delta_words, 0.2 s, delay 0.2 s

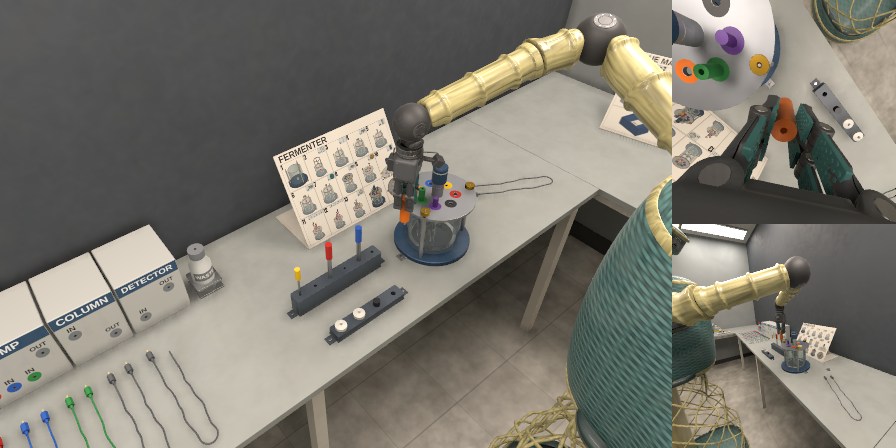R 153 856 1008, 0 100 -1, -35 -1 -93, 22. Base. Camera 1112, -2 68 73, 100 3 0

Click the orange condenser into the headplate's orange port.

R right 20 up 47 away 78 cw 2 close 22 B500500500
